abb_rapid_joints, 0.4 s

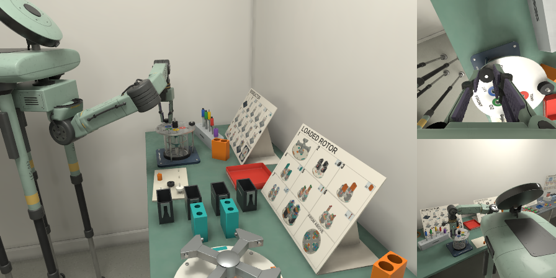R joints 9 112 -77 108 -65 95 9, 513 338 178, 0 0 -100, 100 6 0, 27. Torso joints 618. Base. Camera 985 -1035 624, -18 91 -36, 98 18 -3
MoveAbsJ [9.0,111.6,-76.7,107.8,-65.4,95.2,9.1], vmax, fine, tool0;
g_MoveTo 26.6;
Set_torso [617.9];
Set_base [0.0,0.0,0.0];

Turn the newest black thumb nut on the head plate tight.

MoveAbsJ [8.9,112.4,-77.3,107.5,-64.9,94.6,64.6], vmax, fine, tool0;
g_MoveTo 19.2;
Set_base [0.1,-0.1,0.0];
